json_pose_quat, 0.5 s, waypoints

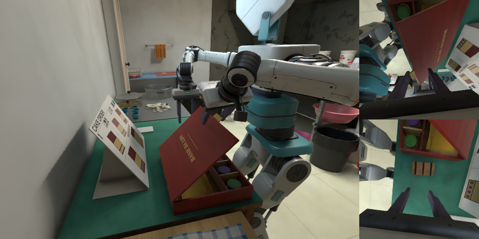R 408 -80 899, 0 0 -100, 99 13 0, 61. L 354 223 1022, 4 -69 -72, 99 13 -7, 60. Base. Camera 524 791 1260, -8 -92 -38, -99 10 -2
{"right": {"position": [0.408, -0.080, 0.899], "rotation": [0.001, -0.661, -0.750, 0.000], "gripper": 0.061}, "left": {"position": [0.354, 0.223, 1.022], "rotation": [0.259, 0.603, 0.705, -0.269], "gripper": 0.060}, "base": [0.000, 0.000, 0.000]}

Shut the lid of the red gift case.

{"right": {"position": [0.408, -0.080, 0.898]}, "left": {"position": [0.300, 0.218, 0.940], "rotation": [0.370, 0.613, 0.655, -0.241]}}
